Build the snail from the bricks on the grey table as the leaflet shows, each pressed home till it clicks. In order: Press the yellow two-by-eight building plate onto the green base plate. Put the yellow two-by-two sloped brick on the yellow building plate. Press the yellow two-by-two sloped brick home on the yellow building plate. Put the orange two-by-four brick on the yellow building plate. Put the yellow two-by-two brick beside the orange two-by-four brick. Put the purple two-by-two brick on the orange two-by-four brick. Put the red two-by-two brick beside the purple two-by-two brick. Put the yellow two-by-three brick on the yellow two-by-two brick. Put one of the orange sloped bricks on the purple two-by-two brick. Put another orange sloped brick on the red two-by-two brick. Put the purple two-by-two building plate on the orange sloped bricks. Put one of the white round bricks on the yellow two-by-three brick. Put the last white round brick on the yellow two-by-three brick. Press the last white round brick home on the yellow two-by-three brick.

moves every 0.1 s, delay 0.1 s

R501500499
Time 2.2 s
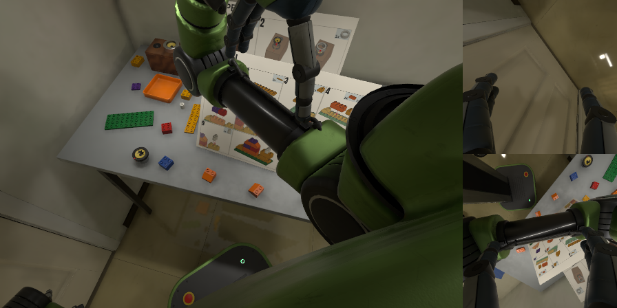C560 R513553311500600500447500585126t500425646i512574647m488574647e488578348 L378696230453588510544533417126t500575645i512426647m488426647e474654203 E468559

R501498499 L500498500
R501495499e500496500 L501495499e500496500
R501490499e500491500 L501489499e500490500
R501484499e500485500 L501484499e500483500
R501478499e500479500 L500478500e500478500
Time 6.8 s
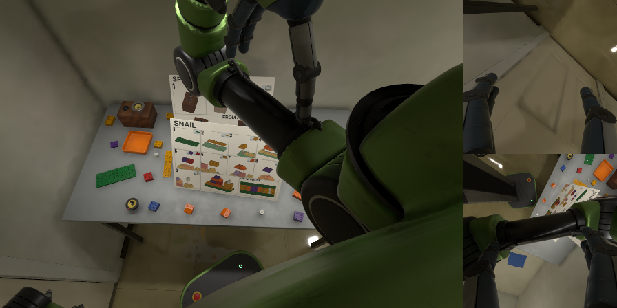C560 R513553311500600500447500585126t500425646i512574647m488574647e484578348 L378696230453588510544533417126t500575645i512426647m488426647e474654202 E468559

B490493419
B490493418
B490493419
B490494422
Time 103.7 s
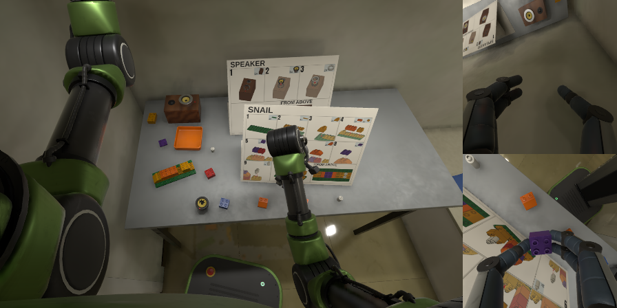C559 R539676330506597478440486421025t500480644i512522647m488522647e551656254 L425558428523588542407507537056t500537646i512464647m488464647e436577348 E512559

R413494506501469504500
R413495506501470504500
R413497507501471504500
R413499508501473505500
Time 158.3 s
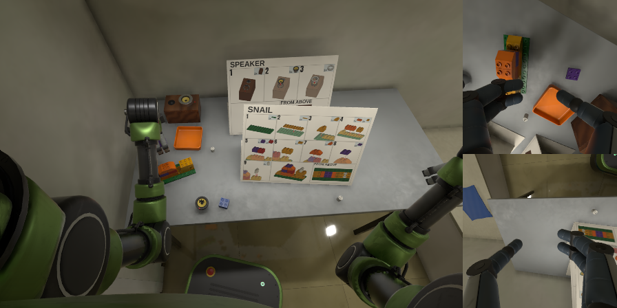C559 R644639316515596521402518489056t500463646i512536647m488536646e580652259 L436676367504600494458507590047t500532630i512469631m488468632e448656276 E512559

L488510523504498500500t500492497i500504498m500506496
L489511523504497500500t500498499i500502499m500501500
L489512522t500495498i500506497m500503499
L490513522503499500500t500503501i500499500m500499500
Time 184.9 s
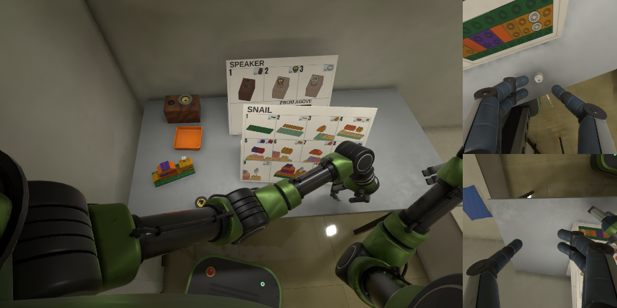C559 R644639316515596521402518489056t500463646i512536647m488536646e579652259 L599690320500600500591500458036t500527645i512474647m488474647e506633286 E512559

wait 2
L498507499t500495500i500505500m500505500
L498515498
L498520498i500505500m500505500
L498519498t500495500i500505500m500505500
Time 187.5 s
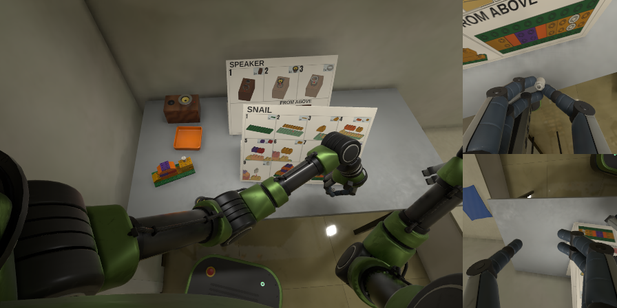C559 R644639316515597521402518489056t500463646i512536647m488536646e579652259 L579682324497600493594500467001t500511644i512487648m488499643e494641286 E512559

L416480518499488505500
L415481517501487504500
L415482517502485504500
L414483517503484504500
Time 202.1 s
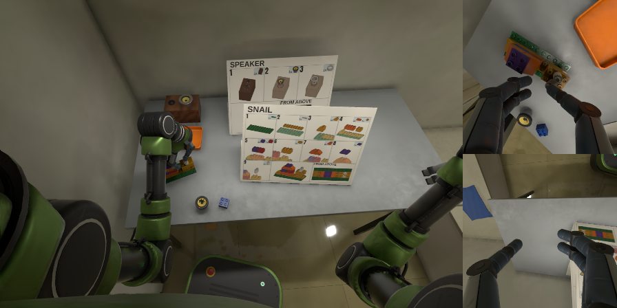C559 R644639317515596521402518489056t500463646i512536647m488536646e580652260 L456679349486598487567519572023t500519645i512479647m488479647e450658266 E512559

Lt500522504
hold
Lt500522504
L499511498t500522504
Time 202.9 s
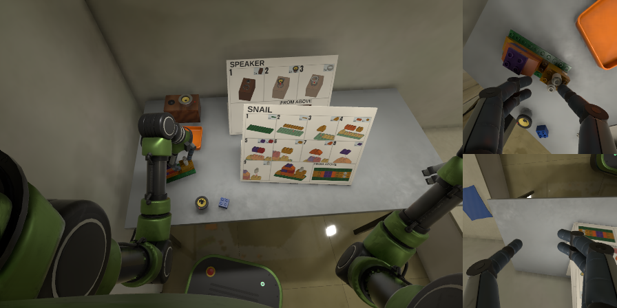C559 R644639316515597521402518489056t500463646i512536647m488536646e580652259 L456681348486598485567520572045t500541649i512479647m488479647e450658265 E512559

L500492499t500482497
L500494500t500482497
L499495500
L499496500t500495499
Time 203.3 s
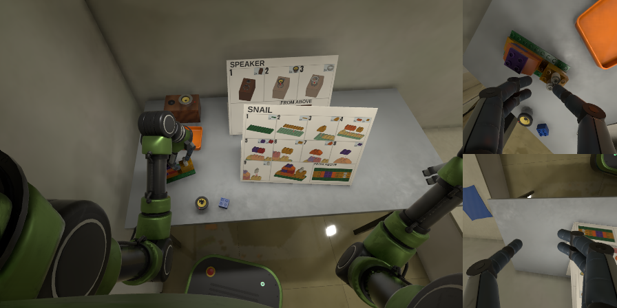C559 R644639316515596521402518489056t500463646i512536647m488536646e580652259 L456679349486598485567521572028t500524646i512479647m488479647e450658266 E512559

L499496500
L500494499
L500493499
L502493500502500498500
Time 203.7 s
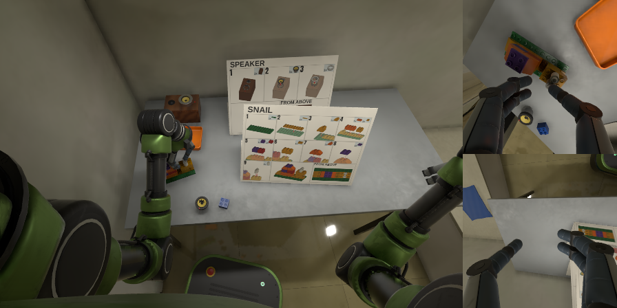C559 R644639316515596521402518489056t500463646i512536647m488536646e580652259 L456678348486598485567521572026t500522646i512479647m488479647e450658267 E512559

L506497502506500494500
L509500504510500490500
L511503504513500488500
L510503503511499489500
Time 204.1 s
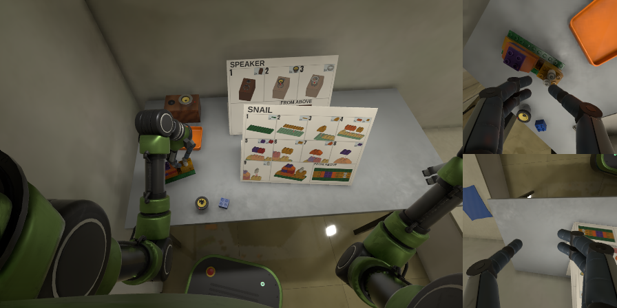C559 R644639316515596521402518489056t500463646i512536647m488536646e580652259 L458677350492599491568512573026t500522646i512479647m488479647e450658263 E512559

L506501502508499493500
L503500501
hold
hold
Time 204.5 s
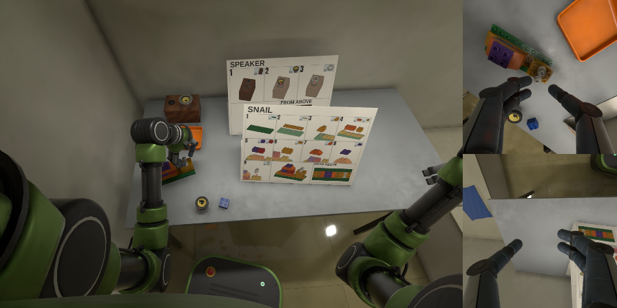C559 R644639316515596521402518489056t500463646i512536647m488536646e580652259 L460677351500600500568500574026t500522646i512479647m488479647e450658260 E512559

hold
L499500499
hold
L499501499
hold
L499501499
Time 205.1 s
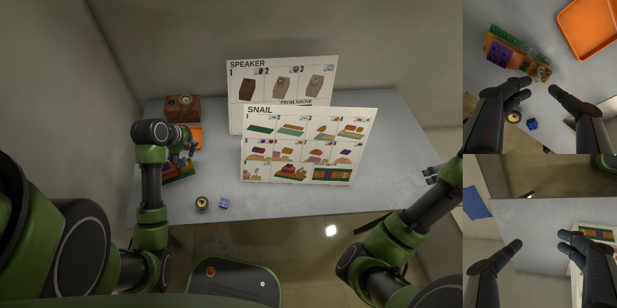C559 R644639316515596521402518489056t500463646i512536647m488536646e580652259 L460678351500600500568500574026t500522646i512479647m488479647e450658259 E512559

hold
hold
L499487499t500508500i500492500m500492500
L498474497t500516500i500483500m500483500
L493459491500500499500t500516500m500484500
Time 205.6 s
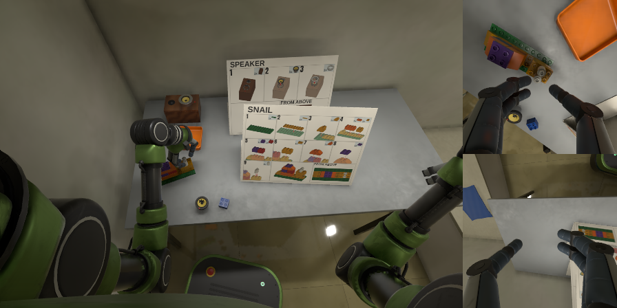C559 R644639316515596521402518489056t500463646i512536647m488536646e580652259 L460675351500600500568500574039t500529646i512473647m488473647e450658261 E512559

L487452482499500498500
L481453474499499497500
L477460469
L479470471499499498500
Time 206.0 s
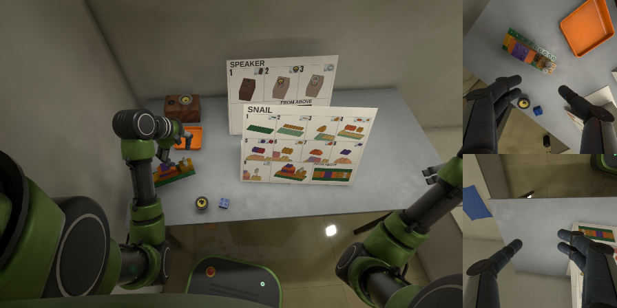C559 R644639316515596521402518489056t500463646i512536647m488536646e580652259 L455659343503600500567498574059t500539646i512463647m488463647e449658263 E512559

L483479476
L490487485
L495494492
L498498497499500500500
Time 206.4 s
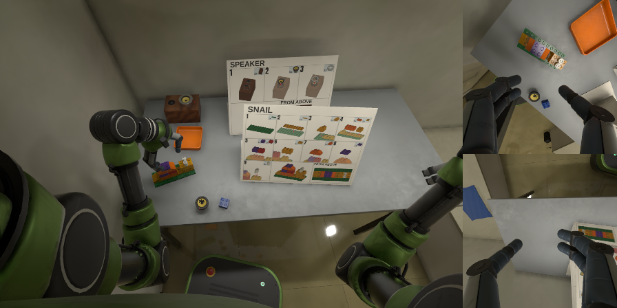C559 R644639316515596521402518489056t500463646i512536647m488536646e580652259 L451655338503600500567498574059t500539646i512463647m488463647e449658263 E512559

hold
hold
hold
hold
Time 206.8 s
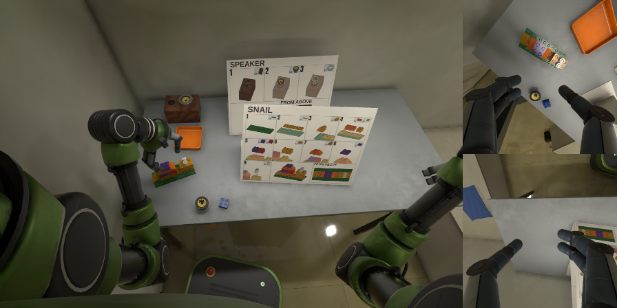C559 R644639316515596521402518489056t500463646i512536647m488536646e580652259 L451655338503600499567499574059t500539646i512463647m488463647e448658263 E512559

L500499499
hold
hold
L500499499
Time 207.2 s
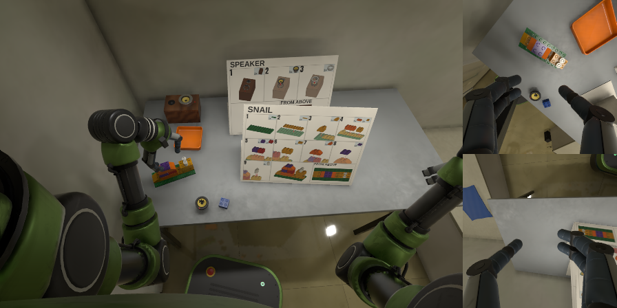C559 R644639316515596521402518489056t500463646i512536647m488536646e580652259 L451655338503600499567499574059t500539646i512463647m488463647e448658263 E512559

hold
hold
hold
hold
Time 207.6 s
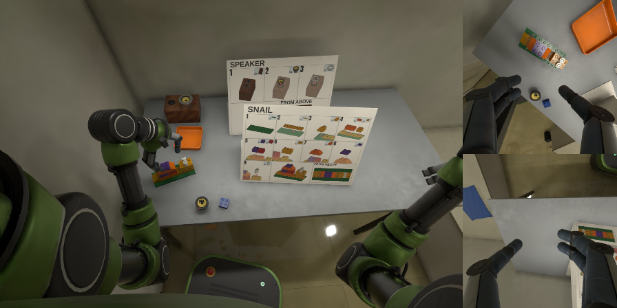C559 R644639316515596521402518489056t500463646i512536647m488536646e580652259 L451655338503600499567499574059t500539646i512463647m488463647e448658263 E512559

done
